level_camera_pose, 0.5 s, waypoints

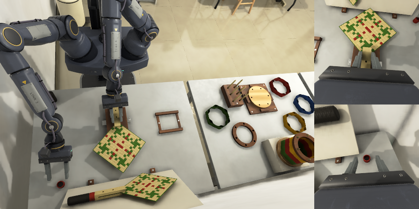R -237 884 79, 9 61 -78, -99 0 -12, 54. L -28 866 333, 14 76 -63, -98 1 -21, 27. Base. Camera 942, 17 88 44, 98 -19 0
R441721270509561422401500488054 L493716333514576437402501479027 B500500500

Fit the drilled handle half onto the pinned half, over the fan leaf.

L493718333514576437402500479000
